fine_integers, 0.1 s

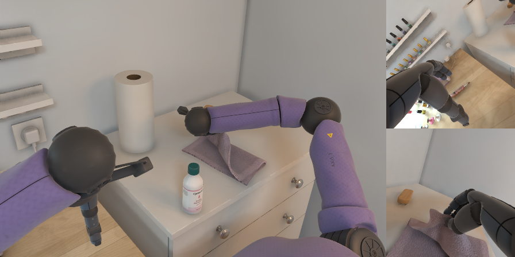R 680 -381 85, 35 -37 -86, -7 -93 37, 1, tips 16 33 105, 26 50 106, 7 50 106. L 457 150 224, 0 -1 -100, -100 0 0, 83, tips 17 11 104, 26 -92 107, 7 -92 107. Camera 54 277 628, 64 -56 -52, -64 -77 4
68013,-38137,8462,27058,-44,5027,91,1612,3331,10456,2632,4982,10631,718,4984,10631,45725,15011,22389,22183,-22181,65,8260,1679,1080,10424,2632,-9180,10655,718,-9180,10655

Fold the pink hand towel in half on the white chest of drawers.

68771,-36803,7143,27898,602,3646,0,1743,3986,10234,2632,4396,10392,718,4688,10519,45737,14994,22372,22182,-22182,53,8260,1679,1080,10424,2632,-9180,10655,718,-9180,10655
